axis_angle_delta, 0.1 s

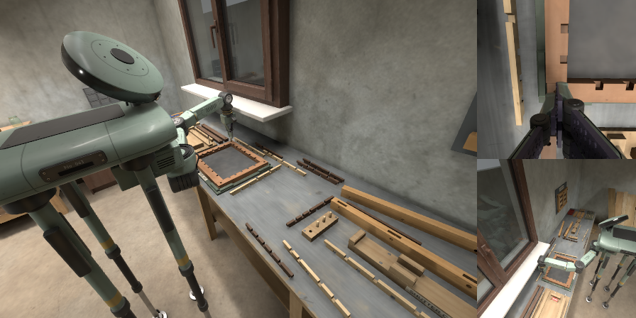R 682 433 80, 1 1 -100, -100 -1 -1, 0. Base. Camera 89 -717 672, 41 75 -52, 84 -54 -12

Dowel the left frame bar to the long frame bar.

position: 0.0 0.0 -2.2; rotation: -0.82 0.58 -0.04 0.5
